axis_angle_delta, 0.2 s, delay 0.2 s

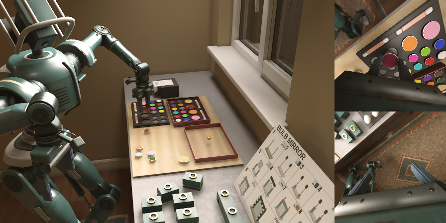R 321 -451 319, 0 0 -100, 0 -100 0, 110. L 283 423 69, 0 0 -100, 44 90 0, 43. Base. Camera 754 -1053 878, -20 86 -48, 98 21 -3

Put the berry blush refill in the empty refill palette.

right position: 0.0 0.0 0.0
left position: -0.2 0.4 -1.0; rotation: 0.72 0.60 0.35 0.2; gripper: 4.1
base: 0.0 0.0 0.0
